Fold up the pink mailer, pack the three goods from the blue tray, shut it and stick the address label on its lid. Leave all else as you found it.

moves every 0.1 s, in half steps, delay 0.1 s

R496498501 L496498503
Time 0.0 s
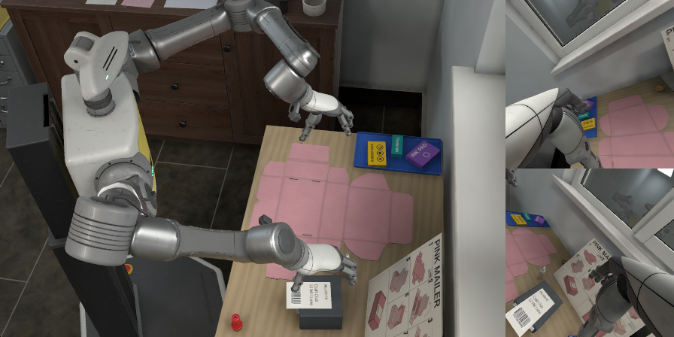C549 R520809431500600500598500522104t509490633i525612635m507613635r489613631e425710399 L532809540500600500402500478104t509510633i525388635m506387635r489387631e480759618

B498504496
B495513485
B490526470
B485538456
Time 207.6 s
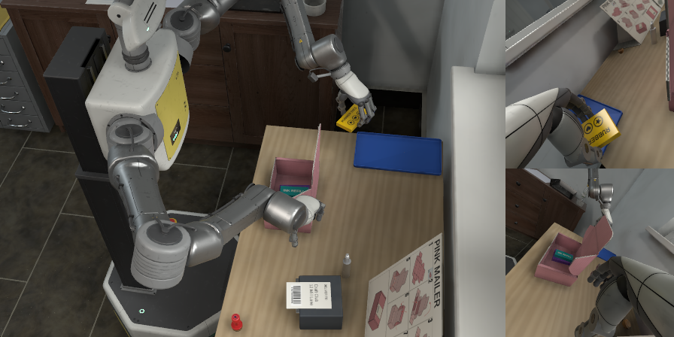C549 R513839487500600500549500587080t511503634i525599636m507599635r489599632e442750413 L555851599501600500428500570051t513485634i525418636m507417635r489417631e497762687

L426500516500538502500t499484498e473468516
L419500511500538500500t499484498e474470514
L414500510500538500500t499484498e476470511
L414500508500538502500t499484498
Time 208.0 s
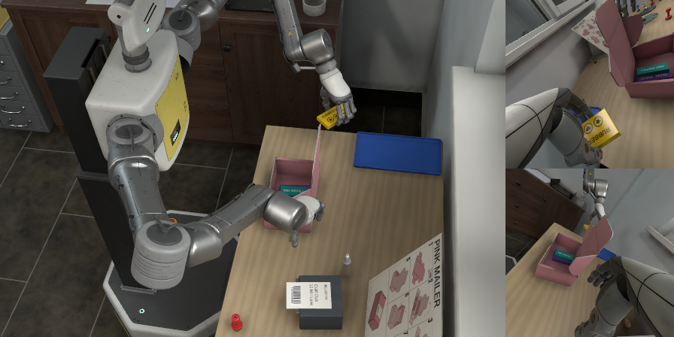C549 R513839487500600500549500587080t511503634i525599636m507599635r489599632e442750413 L540851602501600500450501587051t513485634i525418636m507417635r489417631e490756692

L414500508500538502500t499484498
L415500504500538502500t499484498
L416500491500538502500t499484498
L422500471500538502500t499484498
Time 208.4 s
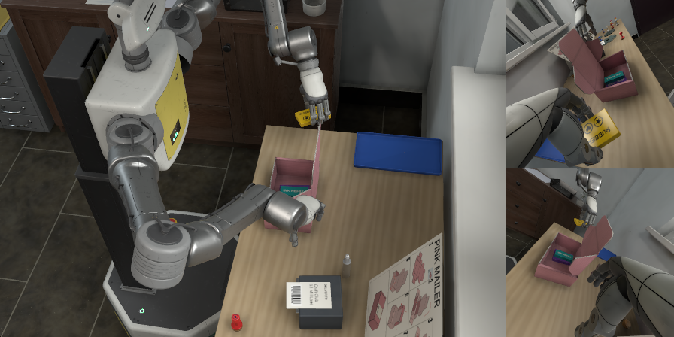C549 R513839487500600500549500587080t511503634i525599636m507599635r489599632e442750413 L525851603501600500472501596051t513485634i525418636m507417635r489417631e487751693

L444500438502530502500t499484498
L464502409502522502500t499484498
L480502394500516502500t499484498
L487500392500514502500t499484498
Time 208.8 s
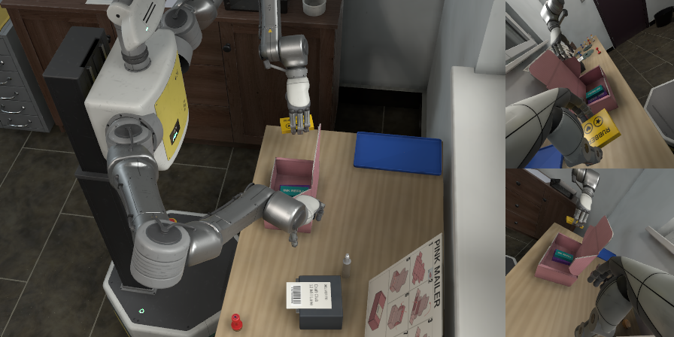C549 R512839487500600500549500587080t511503634i525599636m507599635r489599632e442750413 L513852592501600500494500600051t513485634i525418636m507417635r489417631e494752687

L489498392500512500500t499484498
L489498392498512500500t499484498
L489498392498512500500t499484498e570520407
L492500393498512498500t499484498e564516398
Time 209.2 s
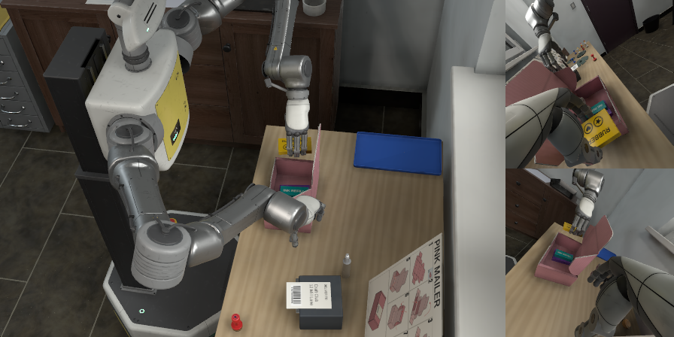C549 R513839487500600500549500587080t511503634i525599636m507599635r489599632e442750413 L511852567500600501504499600051t513485634i525418636m507417635r489417631e515759666

L491510400498512498500t499484498e555524401
L491522410498510500500t498484498
L493542440500506500500t498484498
L498556472t498484498
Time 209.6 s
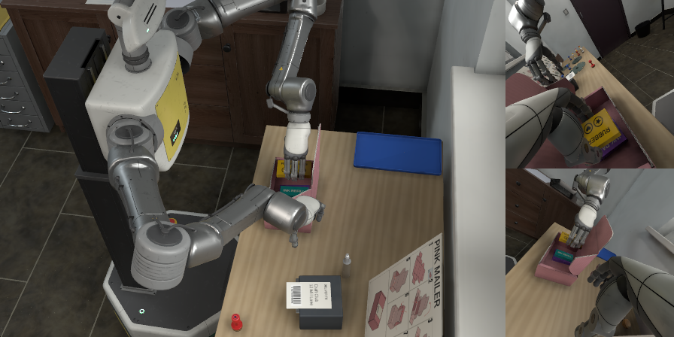C549 R513839486500600500549500587080t511503634i525599636m507599635r489599632e441750413 L509855547499600501513500599051t513485634i525418636m507417635r489417631e524765648

L499558494498500498500t498484498
L498550502t498484498
L499538504t498484498
L498528502t498484498
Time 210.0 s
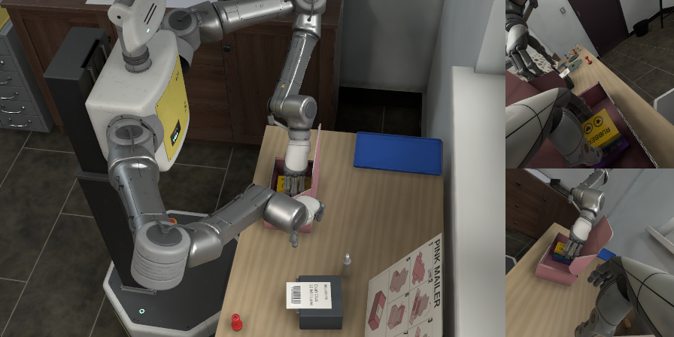C549 R513839487500600500549500587080t511503634i525599636m507599635r489599632e441750413 L509867545500600500513500599051t513485634i525418636m507417635r489417631e525777647

L498514500t498484498
Lt498484498
Lt498484498
Lt498484498
Lt498484498
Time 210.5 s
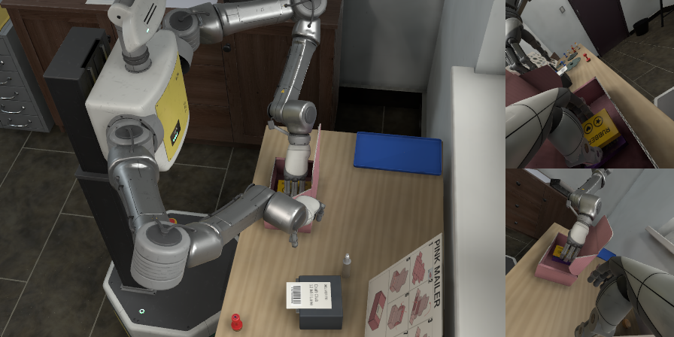C549 R513839487500600500549500587080t511503634i525599636m507599635r489599632e441750413 L509869545500600500513500599051t513485634i525418635m507417635r489417631e525779647

Lt498484498
Lt499492499i499504499m500502500r500501500
Lt500501500i500501500m500501500r500501500
Li500499500m500499500r500499500
hold
Lt500499500i500499500m500498500r500498500
Lt500501500i500498500r500498500
Lt499504500i500494500m500495500r500495500
Lt499506500i500492500m500493500r500493500
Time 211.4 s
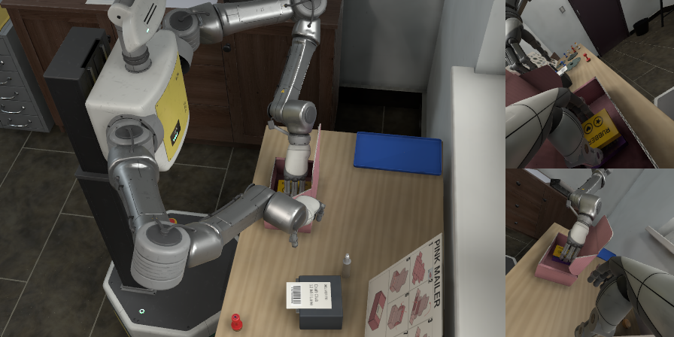C549 R513839487500600500549500587080t511503634i525599636m507599635r489599632e441750413 L509869545500600500513500599057t512488634i525414636m507414635r489414631e525779647

Lt500503500r500494500
Lt500499500
Lt500498500
hold
hold
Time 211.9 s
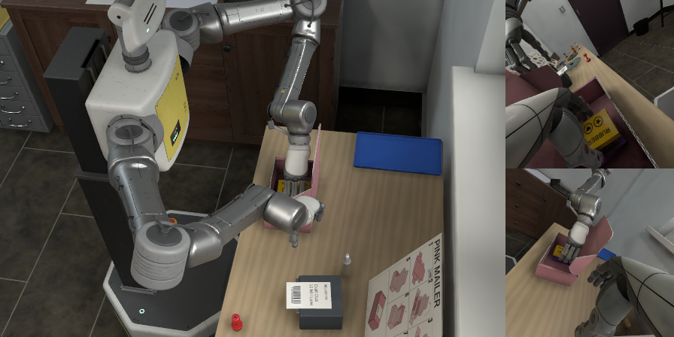C549 R513839487500600500549500587080t511503634i525599636m507599635r489599632e441750413 L509869545500600500513500599065t512490634i525408636m507409635r489408631e525779647

L498462502
L498426502
L498406502
L498412500
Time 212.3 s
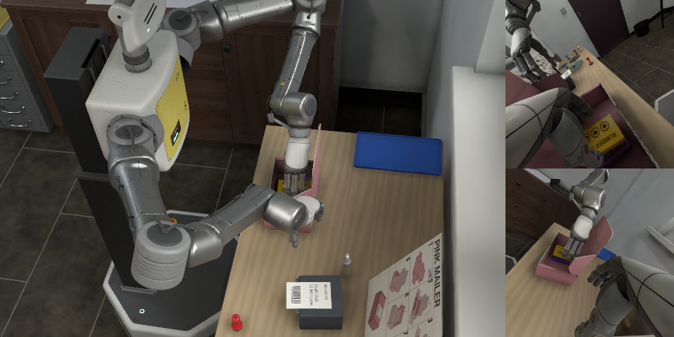C549 R513839487500600500549500587080t511503634i525599636m507599635r489599632e441750413 L509857545500600500513500599065t512490634i525408636m507409635r489408631e524768648

L498442500
hold
hold
hold
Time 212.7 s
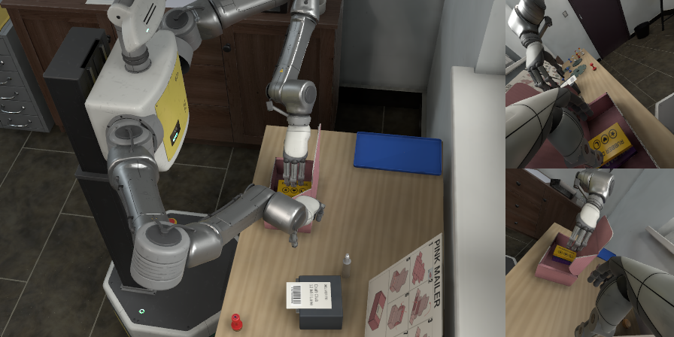C549 R513839486500600500549500587080t511503634i525599636m507599635r489599632e441750413 L509850545500600500513500599065t512490634i525408636m507409635r489408631e524760648

hold
hold
hold
L497498503
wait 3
B496499500
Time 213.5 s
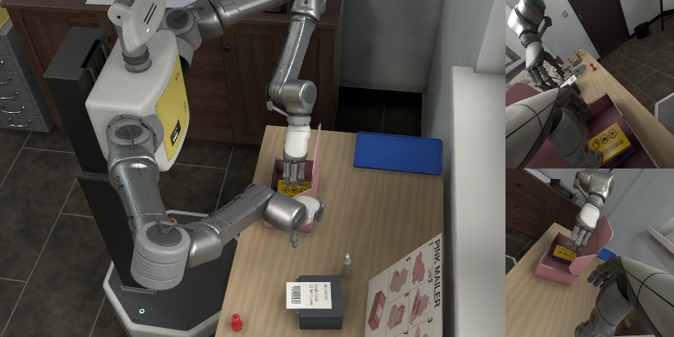C549 R513839487500600500549500587080t511503634i525599636m507599635r489599632e441750413 L509850545500600500513500599065t512490634i525408636m507409635r489408631e524760648

B486495499
B471489499
B457483498
B448480498
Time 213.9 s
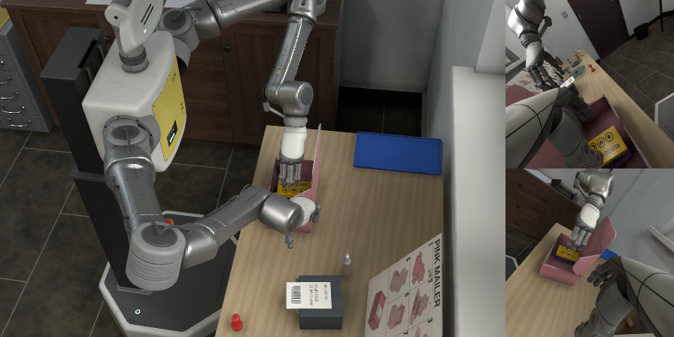C549 R508840486499600500549500587080t511503634i525599636m506599635r489599632e435750412 L504851544499600500513500599065t512490634i525408636m507409635r489408631e518760647

B446480497
B451482497
L507504503 B460485498
B474490499
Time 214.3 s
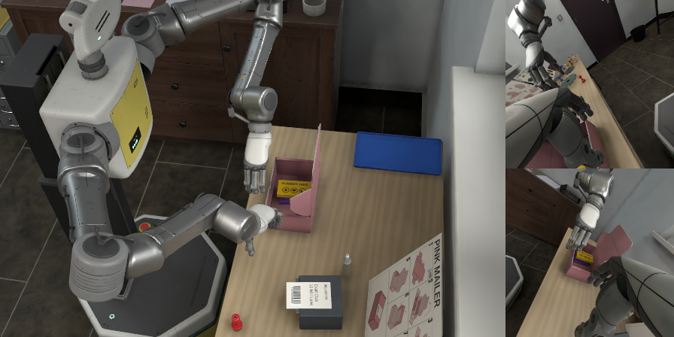C549 R480839480501600500550500587080t511503634i525599636m507599635r489599632e407750407 L477850538501600500514500599065t512490634i525408636m507409635r489408631e492760641

B489496500
hold
hold
hold
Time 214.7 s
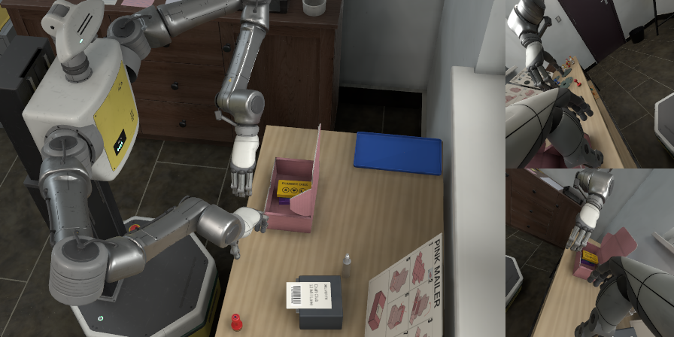C549 R477839479500600500550500587080t511503634i525599636m507599635r489599632e405751407 L474851538500600500514500599065t512490634i525408636m507409635r489408631e489760640

hold
hold
hold
hold
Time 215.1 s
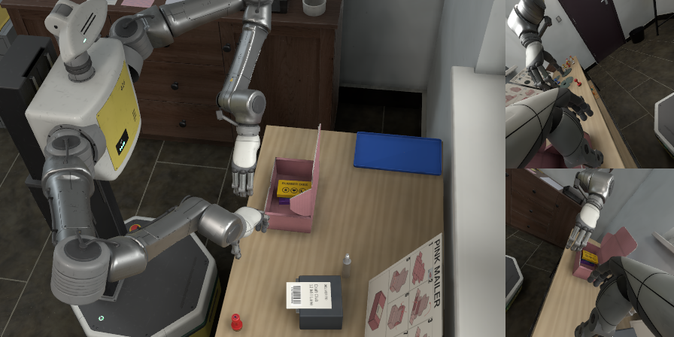C549 R476839479500600500550500587080t511503634i525599636m507599635r489599632e404750406 L473850538500600500514500599065t512490634i525408636m507409635r489408631e489761641

hold
hold
R497498507500502500500m500499500 L501498504t500501500m499499500r500499500
R502504528500514500500t501503500i500497500m500496500r500497500 L515492513499502496500t499504500i500496500m499496500r500495500
